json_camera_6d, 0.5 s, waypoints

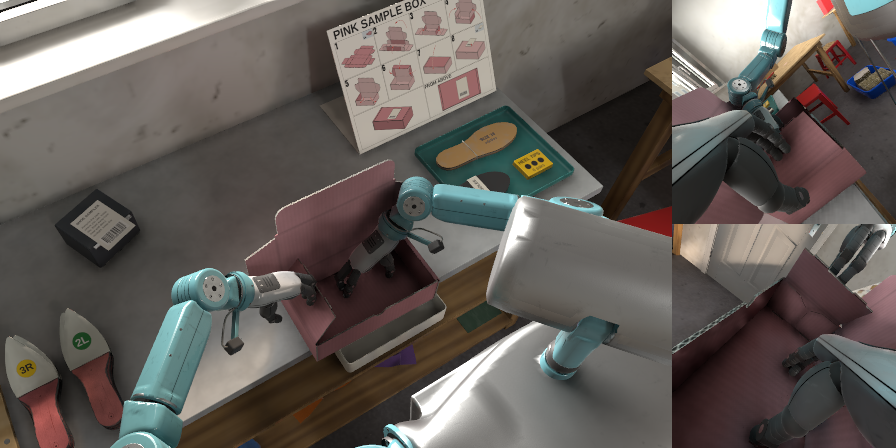R 67 119 1295, 2 61 79, -90 35 -24, 83, tips 16 -1 125, 21 100 126, 5 94 124. L -79 153 1142, 18 47 87, -84 53 -11, 50, tips 15 -14 124, 21 -79 126, 4 -79 126. Base. Camera 1931, 0 -57 -82
{"right": {"position": [0.067, 0.119, 1.295], "rotation": [0.427, 0.710, -0.560, -0.904, 0.352, -0.244], "gripper": 0.083, "thumb": [0.016, -0.001, 0.125], "index": [0.021, 0.100, 0.126], "middle": [0.005, 0.094, 0.124]}, "left": {"position": [-0.079, 0.153, 1.142], "rotation": [0.510, 0.707, -0.490, -0.840, 0.531, -0.107], "gripper": 0.050, "thumb": [0.015, -0.014, 0.124], "index": [0.021, -0.079, 0.126], "middle": [0.004, -0.079, 0.126]}, "base": [0.000, 0.000, 0.000]}

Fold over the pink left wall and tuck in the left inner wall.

{"right": {"position": [0.071, 0.125, 1.306], "rotation": [0.422, 0.705, -0.570, -0.905, 0.360, -0.226], "gripper": 0.084, "thumb": [0.015, -0.002, 0.125], "index": [0.021, 0.100, 0.126], "middle": [0.004, 0.096, 0.125]}, "left": {"position": [-0.060, 0.174, 1.194], "rotation": [0.502, 0.712, -0.491, -0.861, 0.466, -0.205], "gripper": 0.050, "thumb": [0.015, -0.013, 0.124], "index": [0.021, -0.079, 0.125], "middle": [0.004, -0.080, 0.126]}, "base": [0.000, 0.000, 0.000]}
